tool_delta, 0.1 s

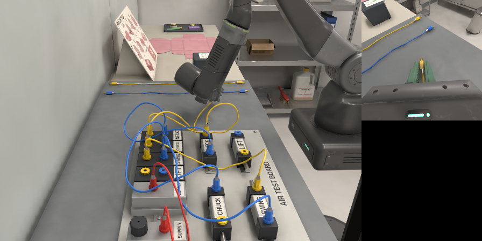R 121 487 1105, 41 59 70, 84 4 -53, 12. Base. Camera 524, 0 47 88, 100 0 0

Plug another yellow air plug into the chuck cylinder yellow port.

R512516448498495520488 B500500500
